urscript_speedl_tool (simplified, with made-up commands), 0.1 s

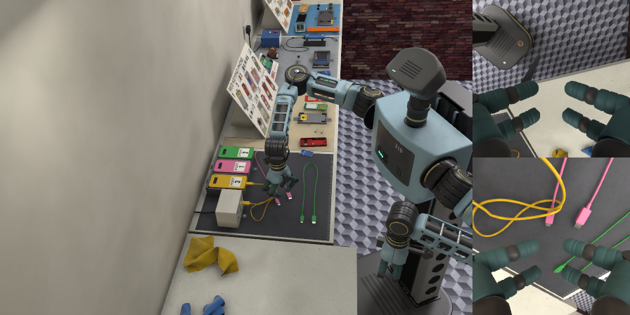R 35 1250 1181, 3 100 -6, 84 0 54, 23, tips 19 -20 109, 19 19 109, -19 19 109, -19 -19 109. L 315 1120 734, 0 100 0, -44 0 -90, 26, tips 19 21 109, 19 -21 109, -19 -21 109, -19 21 109. Base. Camera 1321, -7 66 75, 99 11 0

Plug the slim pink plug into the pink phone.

right: speedl(in_tool([-0.008, -0.007, 0.073, 0.00, 0.00, 0.00]), a=5)
right: rq_move(204)
right: set_thumb([0.000, 0.013, -0.002])
right: set_index([0.000, 0.000, 0.000])
right: set_middle([0.000, 0.000, 0.000])
right: set_ring([0.000, 0.000, 0.000])
left: speedl(in_tool([0.000, 0.000, 0.000, 0.00, 0.00, 0.00]), a=5)
left: rq_move(197)
left: set_thumb([0.000, 0.000, 0.000])
left: set_index([0.000, 0.000, 0.000])
left: set_middle([0.000, 0.000, 0.000])
left: set_ring([0.000, 0.000, 0.000])
set_base([0.000, 0.000, 0.00])
